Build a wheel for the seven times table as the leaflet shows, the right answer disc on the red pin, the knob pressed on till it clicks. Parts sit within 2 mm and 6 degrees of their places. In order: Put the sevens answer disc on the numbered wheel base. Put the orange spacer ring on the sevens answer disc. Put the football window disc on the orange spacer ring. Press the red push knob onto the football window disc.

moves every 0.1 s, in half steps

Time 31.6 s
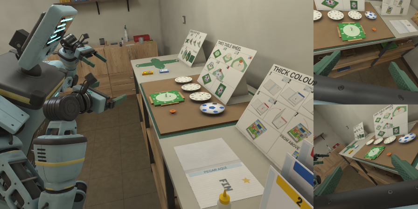C525 R455567429541514590584533456110e420626343 L416568544578556472469495405110e344601591

hold
B502499499
B507495496
B515489492
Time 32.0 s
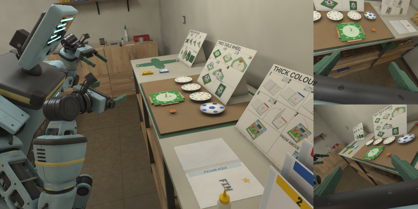C525 R456567427542514590583533456110e421626342 L419568543577556471468495405110e346601591

B522483488
B528478484
B534474481
B539470479
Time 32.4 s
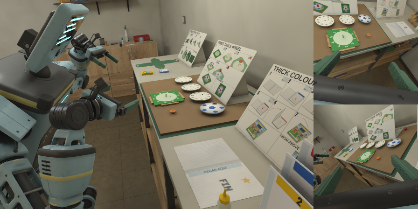C525 R469567413547514587581533451110e428626331 L438568530576556467463495407110e365601583

B543467476
B546465474
B548463473
B548462473
